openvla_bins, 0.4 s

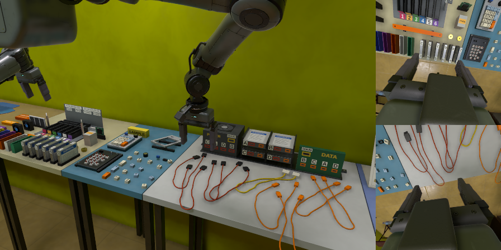R 34 59 909, 4 89 46, 90 17 -40, 94. L -635 -124 1166, 9 81 57, 91 16 -37, 94. Base. Camera 593, 1 -93 -36

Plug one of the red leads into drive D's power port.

89 110 169 145 126 118 255 128 128 128 128 128 128 255 128 128 128
